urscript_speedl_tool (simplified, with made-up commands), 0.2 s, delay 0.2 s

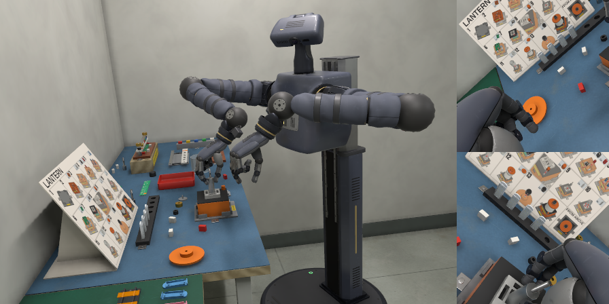R -96 437 1283, -1 100 0, -99 -1 -17, 13, tips 15 33 124, 24 62 125, 5 60 125, -10 43 56, -22 42 51. L 18 363 1052, -1 100 0, 100 1 0, 15, tips 15 -26 125, 15 -68 125, 6 -43 74, -10 -40 66, -21 -39 60. Base. Camera 555, -2 26 97, 100 9 0

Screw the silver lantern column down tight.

right: speedl(in_tool([0.000, 0.000, 0.003, -0.01, 0.00, -1.77]), a=5)
right: rq_move(187)
right: set_thumb([0.001, -0.022, 0.001])
right: set_index([0.000, 0.012, 0.000])
right: set_middle([0.000, 0.021, 0.001])
right: set_ring([0.003, 0.002, 0.013])
right: set_little([-0.003, 0.004, 0.008])
left: speedl(in_tool([0.000, 0.000, 0.000, 0.00, 0.00, 0.00]), a=5)
left: rq_move(217)
left: set_thumb([0.000, 0.000, 0.000])
left: set_index([0.000, 0.000, 0.000])
left: set_middle([0.000, 0.000, 0.000])
left: set_ring([0.000, 0.000, 0.000])
left: set_little([0.000, 0.000, 0.000])
set_base([0.000, 0.000, 0.00])
